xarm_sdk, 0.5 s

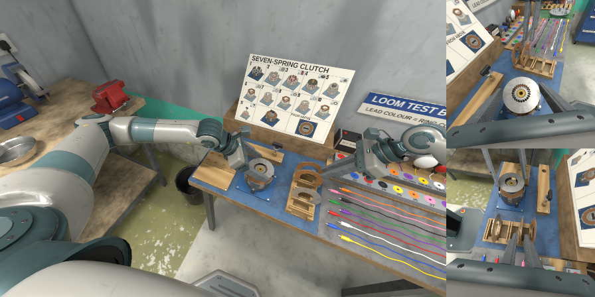R 591 -190 119, 5 50 -86, 100 -9 0, 18. L 548 32 106, 30 -64 -71, -90 -43 0, 100. Base. Camera 130 27 634, 63 24 -74, 35 -94 0
right.set_servo_cartesian([590.8, -190.3, 118.8, 179.9, -30.2, 85.1])
right.set_gripper_position(119)
left.set_servo_cartesian([547.9, 31.6, 105.6, -180.0, -44.7, -64.6])
left.set_gripper_position(664)
base.move(0.0, 0.0, 0.0)

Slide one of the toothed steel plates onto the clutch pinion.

left.set_servo_cartesian([548.0, 31.3, 91.3, -180.0, -44.8, -64.7])
left.set_gripper_position(610)
base.move(-0.2, 0.0, 0.0)
